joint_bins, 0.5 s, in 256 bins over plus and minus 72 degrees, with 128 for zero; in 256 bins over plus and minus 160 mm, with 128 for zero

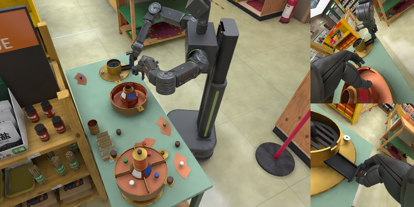R joints 98 32 -126 105 65 -74 149, 512 -171 36, 4 24 -97, 41 -89 -20, 10, tips 12 28 104, 20 50 105, 5 51 105, -8 34 48, -18 35 43. L joints 117 58 -124 135 69 -41 40, 416 121 173, 0 0 -100, -70 72 0, 51, tips 12 -7 104, 20 -71 105, 5 -71 105, -8 -33 56, -18 -33 50. Torso joints 662. Base. Camera 246 1269 1170, 4 -68 -74, -100 -7 1

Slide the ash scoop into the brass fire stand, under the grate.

126 122 131 117 132 129 122 0 128 128 128 128 128 128 128 128 128 128 129 127 128 128 128 128 128 128 128 128 128 128 159 128 128 128 128 128 128 128 128 128 128 128 128 128 128 128 128 128 128 128
